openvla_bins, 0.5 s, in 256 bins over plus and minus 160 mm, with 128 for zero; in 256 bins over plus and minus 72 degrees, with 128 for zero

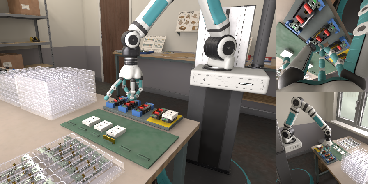R -33 22 842, -1 95 30, 76 20 -62, 5, tips 0 -4 145, 112 -37 129, 8 11 147, -8 11 147, -112 -37 129. Base. Camera 1103, 0 -95 -30

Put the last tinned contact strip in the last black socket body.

133 130 138 128 121 126 0 128 128 128 128 128 128 128 128 128 128 128 128 128 128 128 128 128 128
